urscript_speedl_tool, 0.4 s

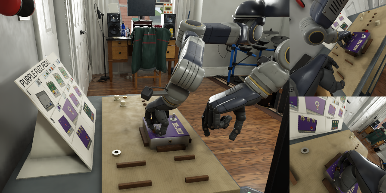R 39 349 628, 1 100 -2, -51 2 86, 5, tips 18 33 106, 19 60 107, 7 45 63, -10 43 56, -22 42 51. L 190 274 494, -2 100 1, 97 2 -25, 28, tips 15 -17 124, 15 -76 125, 6 -43 74, -10 -40 66, -21 -39 59. Base. Camera 405, 0 34 94, 100 -1 0

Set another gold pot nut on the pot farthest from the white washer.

speedl(in_tool([0.000, -0.001, -0.001, 0.00, -0.01, -0.02]), a=5) # right
rq_move(234) # right
set_thumb([-0.001, -0.010, 0.002]) # right
set_index([-0.001, 0.011, 0.003]) # right
set_middle([0.000, 0.000, 0.000]) # right
set_ring([0.000, 0.000, 0.000]) # right
set_little([0.000, 0.000, 0.000]) # right
speedl(in_tool([0.000, 0.000, 0.000, 0.00, 0.00, 0.00]), a=5) # left
rq_move(182) # left
set_thumb([0.000, 0.000, 0.000]) # left
set_index([0.000, 0.000, 0.000]) # left
set_middle([0.000, 0.000, 0.000]) # left
set_ring([0.000, 0.000, 0.000]) # left
set_little([0.000, 0.000, 0.000]) # left
set_base([0.000, 0.000, 0.000])
